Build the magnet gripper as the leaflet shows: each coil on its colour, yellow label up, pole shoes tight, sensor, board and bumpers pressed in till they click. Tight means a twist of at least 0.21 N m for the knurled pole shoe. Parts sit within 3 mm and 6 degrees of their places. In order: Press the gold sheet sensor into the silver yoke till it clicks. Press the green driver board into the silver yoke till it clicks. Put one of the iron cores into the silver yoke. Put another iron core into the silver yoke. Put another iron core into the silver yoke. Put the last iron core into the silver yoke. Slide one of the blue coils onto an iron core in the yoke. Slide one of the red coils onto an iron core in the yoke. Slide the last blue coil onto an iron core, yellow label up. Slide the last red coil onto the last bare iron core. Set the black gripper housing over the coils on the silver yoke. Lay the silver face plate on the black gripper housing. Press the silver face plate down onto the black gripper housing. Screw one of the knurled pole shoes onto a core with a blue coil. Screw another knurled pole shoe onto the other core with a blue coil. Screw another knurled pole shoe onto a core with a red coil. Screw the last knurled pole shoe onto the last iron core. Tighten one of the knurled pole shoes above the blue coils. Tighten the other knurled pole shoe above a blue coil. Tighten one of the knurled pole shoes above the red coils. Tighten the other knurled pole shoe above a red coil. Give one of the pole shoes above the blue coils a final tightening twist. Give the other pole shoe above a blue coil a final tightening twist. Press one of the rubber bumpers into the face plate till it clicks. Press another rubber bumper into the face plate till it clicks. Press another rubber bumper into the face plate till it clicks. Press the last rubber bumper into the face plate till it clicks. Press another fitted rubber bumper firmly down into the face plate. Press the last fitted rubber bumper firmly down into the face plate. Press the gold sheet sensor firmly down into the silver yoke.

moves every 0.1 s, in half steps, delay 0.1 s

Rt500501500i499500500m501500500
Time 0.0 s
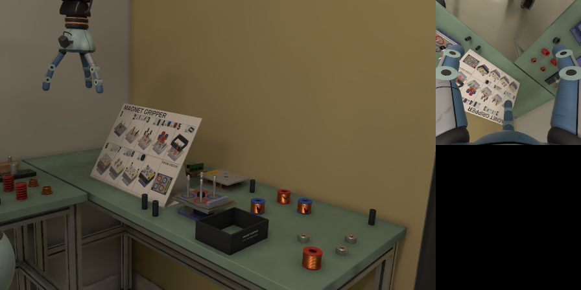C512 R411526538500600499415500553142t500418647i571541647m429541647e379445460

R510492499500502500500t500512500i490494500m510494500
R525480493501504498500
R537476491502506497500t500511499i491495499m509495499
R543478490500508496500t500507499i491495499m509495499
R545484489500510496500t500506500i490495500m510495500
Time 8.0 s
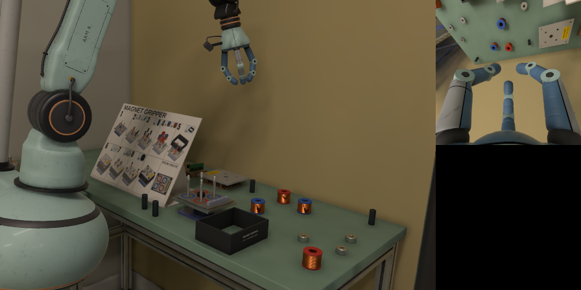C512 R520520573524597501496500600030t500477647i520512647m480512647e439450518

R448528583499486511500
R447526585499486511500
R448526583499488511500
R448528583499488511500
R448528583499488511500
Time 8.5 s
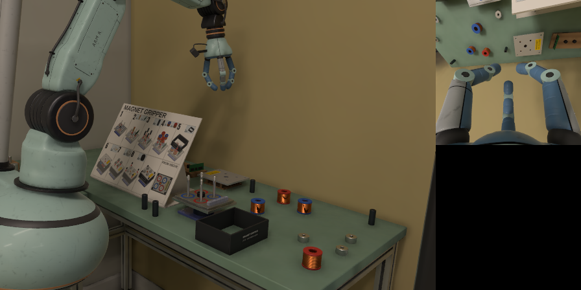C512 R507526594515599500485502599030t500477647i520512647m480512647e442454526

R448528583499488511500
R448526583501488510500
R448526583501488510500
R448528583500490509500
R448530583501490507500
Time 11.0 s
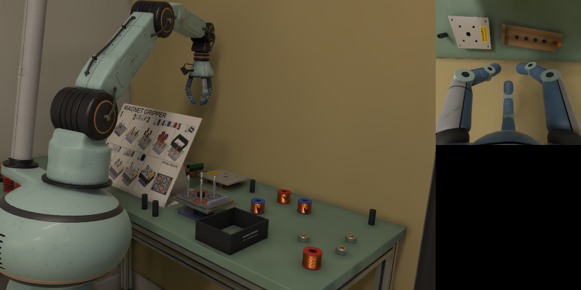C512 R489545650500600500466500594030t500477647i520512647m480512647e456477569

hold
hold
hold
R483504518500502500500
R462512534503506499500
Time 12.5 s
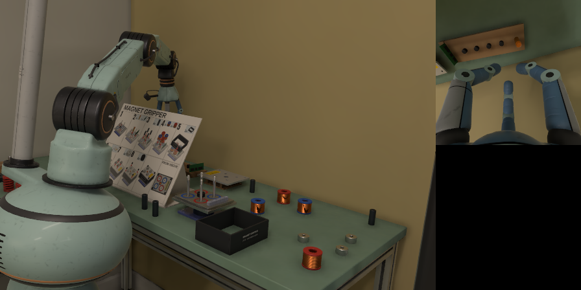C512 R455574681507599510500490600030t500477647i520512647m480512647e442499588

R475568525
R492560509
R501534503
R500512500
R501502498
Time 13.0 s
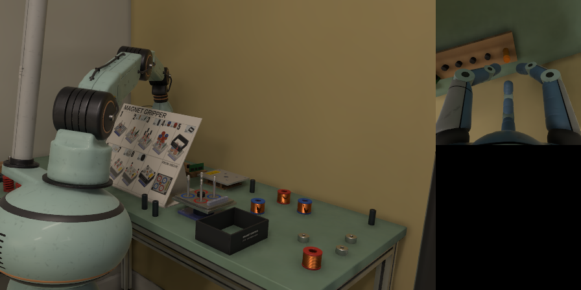C512 R450588686508599512504488599030t500477647i520512647m480512647e438510593

hold
hold
hold
R499514502
R499530502
R499546502
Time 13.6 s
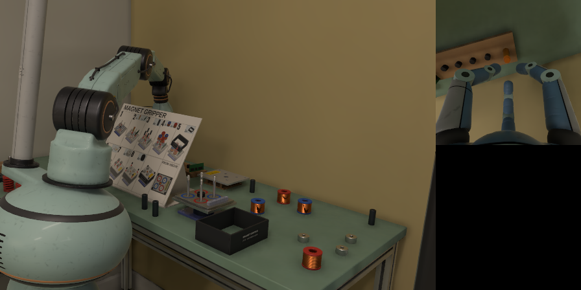C512 R450589686507599512503488599030t500477647i520512647m480512647e438511593

R499550502
R500544500
R500532500
R500516500
hold
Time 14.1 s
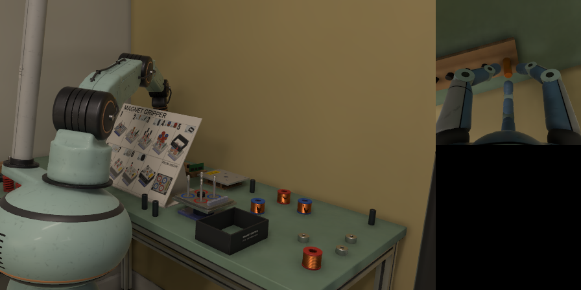C512 R450601686507599512503488599030t500477647i520512647m480512647e438516595

hold
Rt500505500i496498500m505497500
hold
Rt500505500i496497500
Rt500505500i496497500m505497500
Rt500505500i496497500m505497500
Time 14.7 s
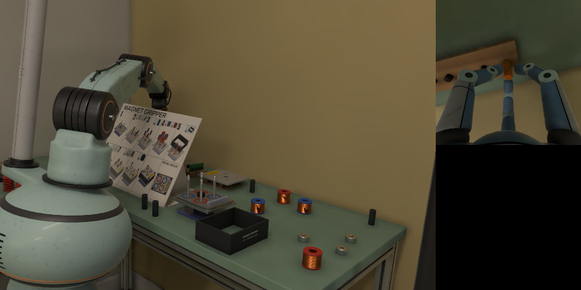C512 R450601686507599512503488599021t500482647i517510647m484509647e438516595

Rt500505500i495498500m505497500
Rt500505500i495498500m505497500
Rt500501499i498499499m503498498
Rt500506496i492495495m510494494
Rt500512493i485491490m517490489
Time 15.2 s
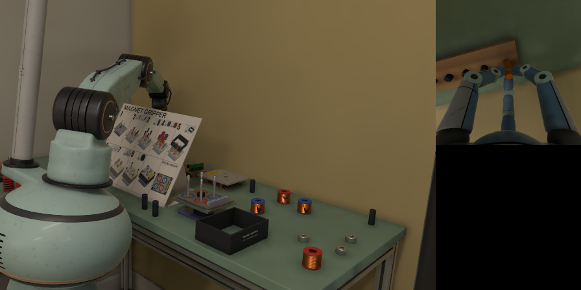C512 R450601686507599512503488599013t500486647i513508647m488507648e438516595

R502498501t500516492i481489488m520489487
R502484501t500515492
R500472500m518489488
R498466499t500512494i484492491m516490490
R500468500t500509495i487493492m513492492
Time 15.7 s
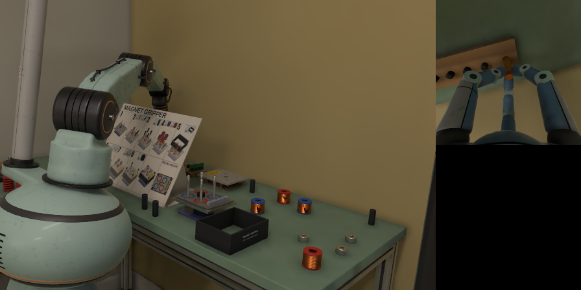C512 R450598686507599512503488599010t500488646i512506646m489506646e438515595

R500480500
R500494500
Rt500510495i487493493
hold
R500496500
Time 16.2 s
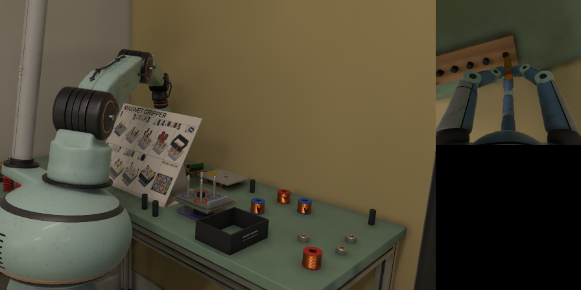C512 R450594686507599512503488599010t500487646i512506646m489506646e438513594

R500478500
R505462496
R524462477
R547472458
R566484441497500501500t500511495
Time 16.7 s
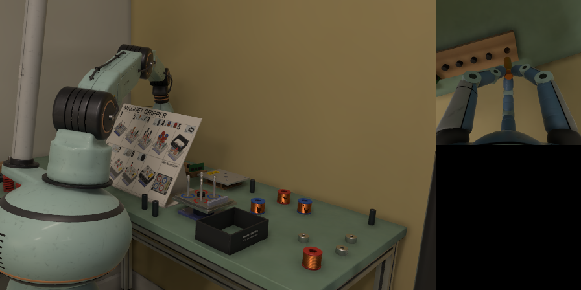C512 R454587683508599512503487599010t500487646i513506646m489506646e441503590

R576494430
R578498427t500512494i484492491m516491490
R579498425t500514493i483491490m517490489
R581498426i482490489m518489488
R581500426t500514492
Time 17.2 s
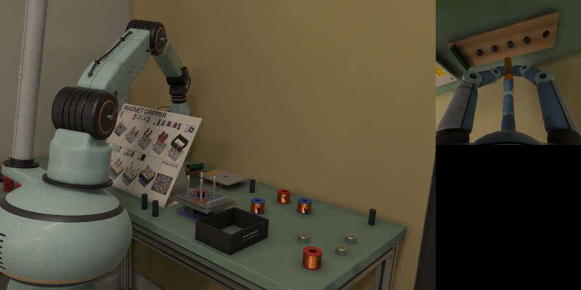C512 R473585666507599512503488599010t500487646i512507646m489506646e450489581

R581500426
R581500426
R581500426
R579498425
R579498425
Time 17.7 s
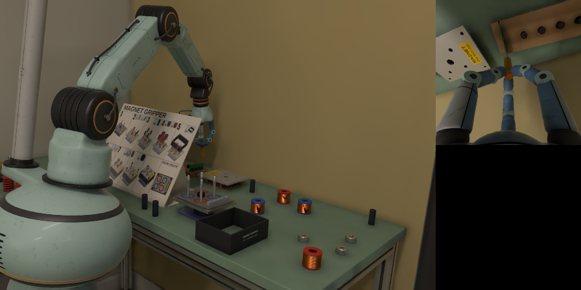C512 R497585643507599512503488599010t500488646i513507646m489506646e462478567

R577500424
R575498421
R570498418
R567496414499500497500
R564496412
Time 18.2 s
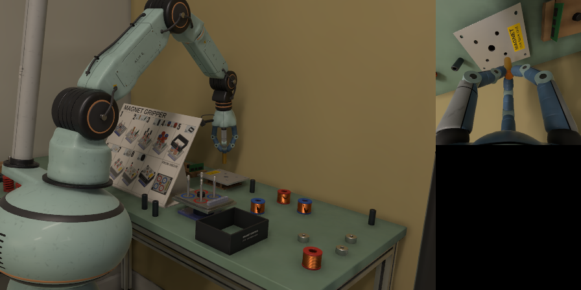C512 R515585624507599512503488599010t500488646i513507646m489506646e469474559

R555494407
R545494404
R532490399497490501500
R519488393496478500500
R499486396496470500500
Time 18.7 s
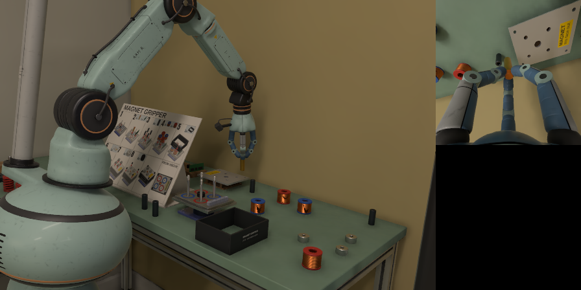C512 R529583598507599512500488599010t500488646i513507646m489506646e473468546

R479484399493464501500
R458482407493458501500
R443482415495454502500
R431482419494452503500
R427482422494452503500
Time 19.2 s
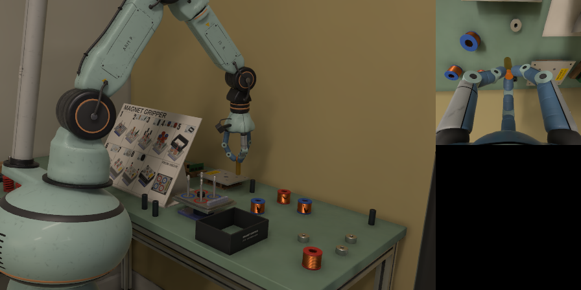C512 R520578569502599510461492592010t500488646i513506646m489506646e462455530

R426480424495454502500
R425482425496458502500
R428490427496464502500
R437502437496472502500
R460526461498484503500
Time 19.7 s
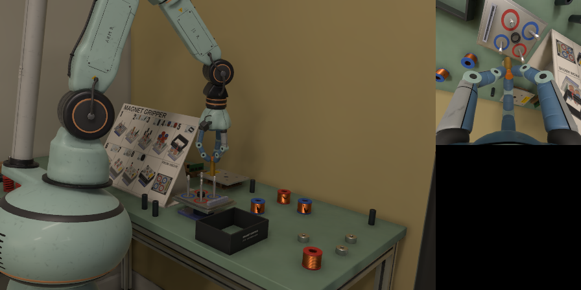C512 R502575550498600508431493572010t500488646i513506646m489506646e449449521

R485546487
R498534499
R502512501
hold
hold
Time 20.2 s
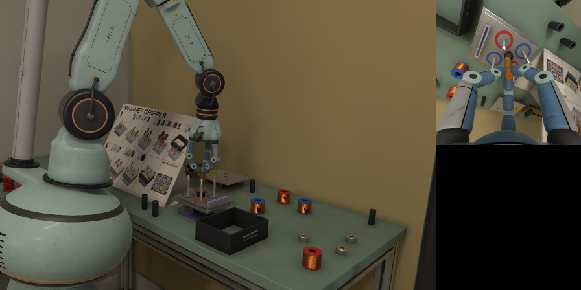C512 R496581545496600507426492567010t500488646i513506646m489506646e451449521

R499502502
R497504505499500502500
R496506507
R498508503t500513493i481490488
R500510500500502500500
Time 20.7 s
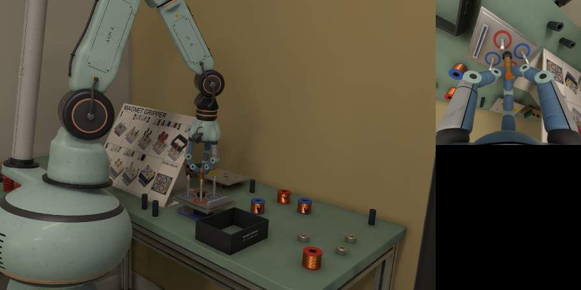C512 R496582546495600506426492567010t500488646i513506646m489506646e452449522

R500510500
R500510500
R500510500
R500512500
R500512500
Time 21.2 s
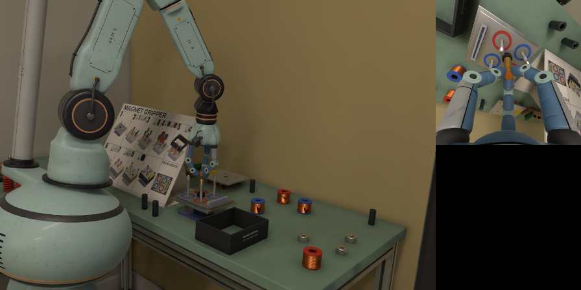C512 R496585546495600506427492568010t500488646i512507646m489506646e455451524

R500510500
R500510500
R500510500
R500510500
R500510500
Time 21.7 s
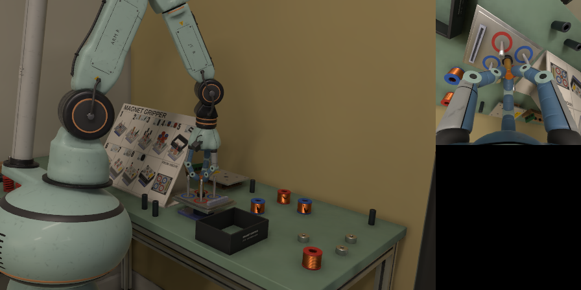C512 R496588546495600506427492568010t500488646i512507646m489506646e457452525

R500510500
R500512500
R500500500
hold
hold
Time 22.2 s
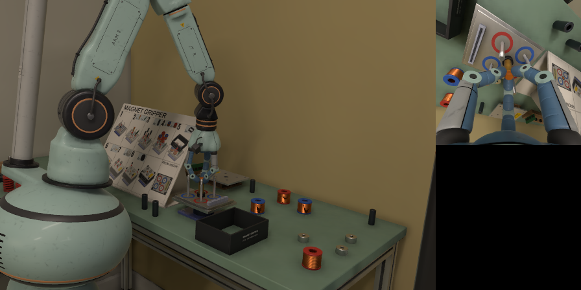C512 R496589546495600506427492568009t500488646i512507646m489506646e458452525

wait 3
Ri482491490m517490489
R498500499t500506497i491495495m509495495
Rt500499500i501500500m500500501
Rt500498500i502501500m498501500
Rt500496500i504502500m497502500
Rt500496500i503502500m497502499
hold
Ri501501500m497502500
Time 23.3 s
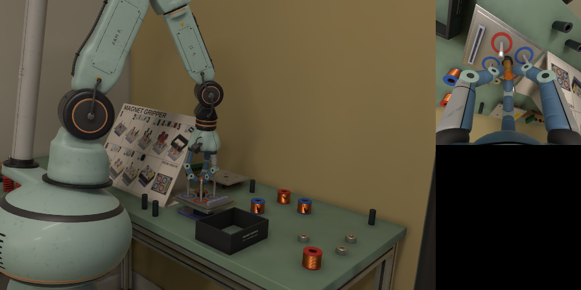C512 R496589546495600506427492568018t500483646i516509646m486508646e457452525

hold
R500498500
hold
R500482500t500499500
R500456500
R515450518500504500500t500499500
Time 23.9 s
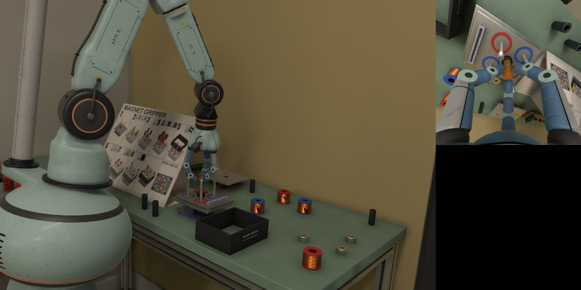C512 R496586546495600506427492568022t500482646i516509646m483510647e453450523

R536462546498508499500t500499500i501501500
R556482571497514501500
R564498582499520502500i501501501
R568508587499526502500
R566512586497528501500
